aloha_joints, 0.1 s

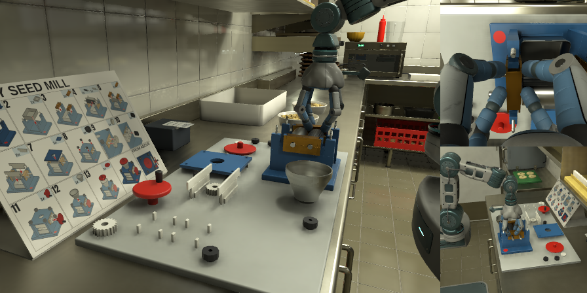R joints 78 -69 -1 118 0 62 -53, 395 -210 984, 0 0 -100, 72 69 0, 35, tips 0 -26 156, 27 0 157, 0 28 157, -27 0 157. Torso joints 572. Base. Camera 308 717 1199, 35 -89 -30, -93 -37 1
[1.358, -1.199, -0.014, 2.066, 0.000, 1.087, -0.926, 0.22, 0.000, -0.026, 0.156, 0.027, 0.000, 0.157, 0.000, 0.028, 0.157, -0.027, 0.000, 0.157, 0.572, 0.000, 0.000, 0.000]

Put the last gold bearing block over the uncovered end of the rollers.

[1.359, -1.201, -0.017, 2.069, -0.001, 1.086, -0.925, 0.23, 0.000, -0.027, 0.156, 0.028, 0.000, 0.157, 0.000, 0.028, 0.157, -0.027, 0.000, 0.157, 0.572, 0.000, 0.000, 0.000]
